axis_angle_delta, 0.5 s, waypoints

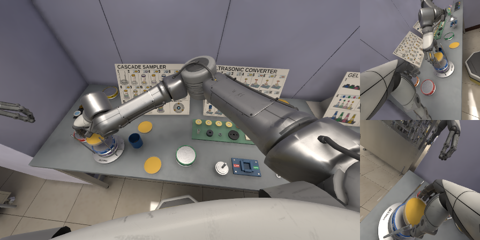R 481 322 953, 0 2 -100, 31 95 2, 78, tips 11 2 134, 25 96 136, 7 97 135, -10 90 132. L 487 560 1070, 0 0 -100, -50 87 0, 104, tips 8 12 132, 25 -114 134, 7 -114 134, -12 -114 130. Base. Camera 128 -7 1483, 58 -10 -81, -16 -99 0

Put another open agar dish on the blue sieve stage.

right position: 0.1 0.1 -4.4; gripper: 6.3; thumb: -0.2 2.5 -0.1; index: -0.2 -1.4 0.0; middle: 0.0 -1.1 -0.1; ring: -0.1 -0.2 0.0
left position: 0.0 0.0 0.0; thumb: 0.0 0.0 0.0; middle: 0.0 0.0 0.0
base: 0.0 0.0 0.0
